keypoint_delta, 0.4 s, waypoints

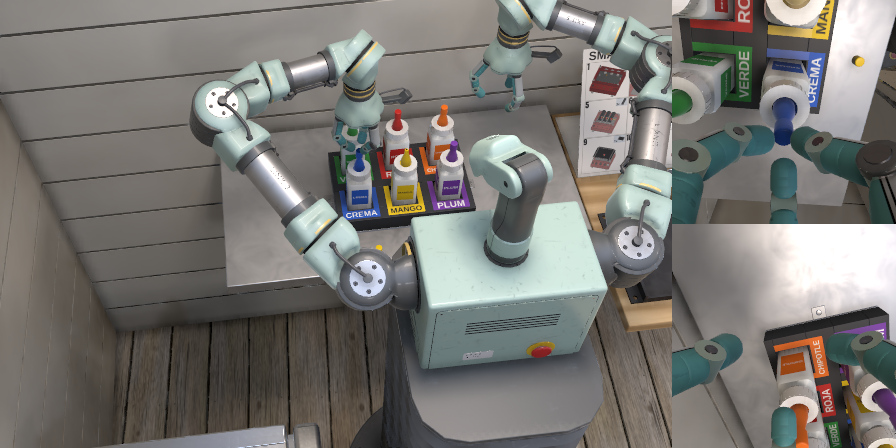R 316 1260 1229, -1 100 1, -60 0 -80, 60, tips 0 -38 146, 33 19 146, -33 19 146. L 21 1270 1103, 0 100 0, 67 0 -75, 14, tips 0 14 147, 14 -8 146, -13 -8 147. Base. Camera 1497, -2 81 58, 100 2 0

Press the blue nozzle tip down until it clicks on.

R500500500503500504497500496t500499500i500500500m500500500 L500507500492501510510501490t500492500i494503500m507504500 B500500500
